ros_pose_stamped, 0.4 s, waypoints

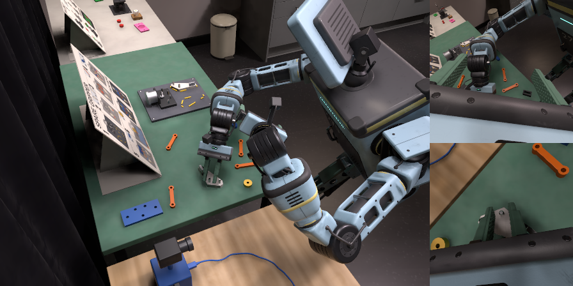R 594 30 30, 34 61 -71, 87 -50 -1, 24. L 465 87 320, -27 -88 -39, -80 43 -41, 110. Base. Camera 767 759 938, -18 -69 -70, -97 24 1
right_pose: {position: {x: 0.5936, y: 0.0298, z: 0.0300}, orientation: {x: -0.801, y: -0.463, z: -0.327, w: 0.194}}
right_gripper: {position: 0.0242}
left_pose: {position: {x: 0.4650, y: 0.0866, z: 0.3202}, orientation: {x: 0.328, y: -0.768, z: 0.420, w: 0.356}}
left_gripper: {position: 0.1100}
base: {forward: 0.0000, left: 0.0000, turn_left: 0.000}

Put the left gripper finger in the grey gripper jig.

right_pose: {position: {x: 0.5937, y: 0.0296, z: 0.0304}, orientation: {x: -0.801, y: -0.463, z: -0.327, w: 0.194}}
right_gripper: {position: 0.0002}
left_pose: {position: {x: 0.4650, y: 0.0867, z: 0.3201}, orientation: {x: 0.328, y: -0.768, z: 0.420, w: 0.356}}
base: {forward: -0.0001, left: -0.0003, turn_left: 0.000}
